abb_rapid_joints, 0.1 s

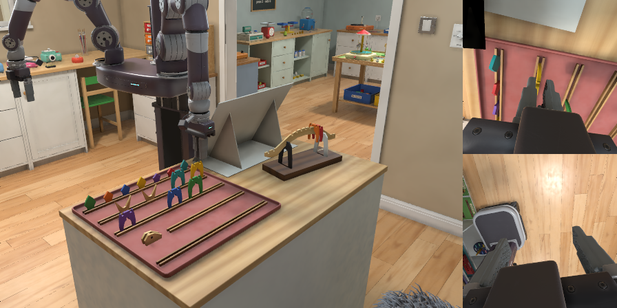R joints 43 20 33 100 0 27 -43, 322 -432 198, 0 0 -100, 0 -100 0, 94. L joints 61 24 48 109 -1 0 113, 187 415 100, 0 0 -100, 11 99 0, 14. Torso joints 787. Base. Camera 1178 1270 650, -74 -54 -39, -59 81 0
T_ROB_R: MoveAbsJ [43.0,20.3,32.8,99.6,0.0,27.3,-43.0], vmax, fine, tool0;
T_ROB_R: g_MoveTo 94.0;
T_ROB_L: MoveAbsJ [60.8,23.6,47.5,108.8,-0.6,0.2,113.4], vmax, fine, tool0;
T_ROB_L: g_MoveTo 13.7;
Set_torso [786.8];
Set_base [0.0,0.0,0.0];

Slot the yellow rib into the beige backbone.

T_ROB_R: MoveAbsJ [43.0,20.6,31.2,100.7,0.0,27.6,-43.0], vmax, fine, tool0;
T_ROB_L: MoveAbsJ [60.7,22.4,49.9,107.2,-0.9,0.7,113.7], vmax, fine, tool0;
Set_torso [783.0];
Set_base [0.0,-0.1,0.0];
